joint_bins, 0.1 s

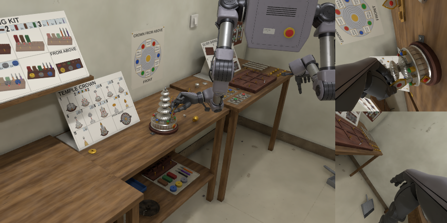R joints -34 8 138 149 63 -155, 308 -283 188, 12 -38 -92, 92 -30 25, 96, tips 15 -12 123, 26 105 124, 5 106 125, -16 106 122, -40 102 103. L joints -56 0 97 -70 -87 68, -77 437 129, -72 57 -39, -59 -80 -9, 0, tips 15 -39 124, 21 -54 125, 5 -54 125, -12 -42 56, -28 -40 51. Torso joints 660. Base. Camera -1585 289 888, 89 11 -45, 15 -99 5

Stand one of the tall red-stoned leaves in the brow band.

128 128 128 128 128 128 255 128 128 128 128 128 128 128 128 128 128 128 128 128 128 128 129 128 127 129 129 128 0 128 128 128 128 128 128 128 128 128 128 128 128 128 128 128 128 128 128 128
